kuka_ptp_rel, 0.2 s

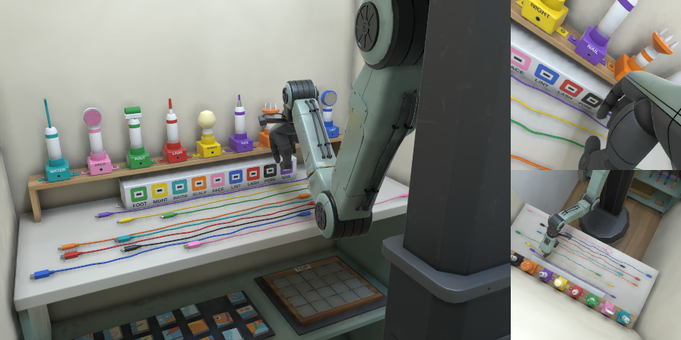R joints 9 19 112 -2 -94 -2, 647 -80 90, 0 -5 -100, 99 -15 0, 18, tips 22 30 129, 23 82 131, 8 52 90, -14 48 80. Torso joints 664. Base. Camera -456 454 533, 87 -36 -35, -38 -92 -2

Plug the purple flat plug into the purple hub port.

PTP_REL {A1 2.91, A2 0.48, A3 -1.66, A4 -0.14, A5 1.58, A6 -1.40}
GRIP(21.8)
SET_thumb({thumb_x 0.2, thumb_y -10.7, thumb_z 0.2})
SET_index({index_x -0.1, index_y 2.1, index_z 0.0})
SET_middle({middle_x 0.0, middle_y 0.2, middle_z 0.9})
SET_ring({ring_x 1.0, ring_y 0.0, ring_z 0.1})
